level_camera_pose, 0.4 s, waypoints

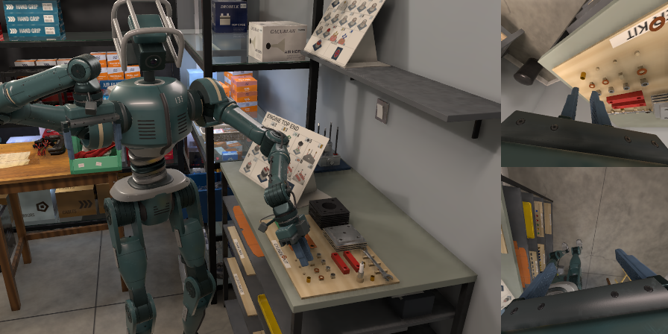R -395 424 1088, 0 100 0, -82 0 -57, 110. L 172 766 1103, 43 86 -28, 52 2 85, 23. Base. Camera 842, 0 40 92, 100 -1 0
R401606522500600500418500443110 L543691526543586472552502585023 B500500500

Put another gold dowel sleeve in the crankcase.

L544704523543586472555500584023
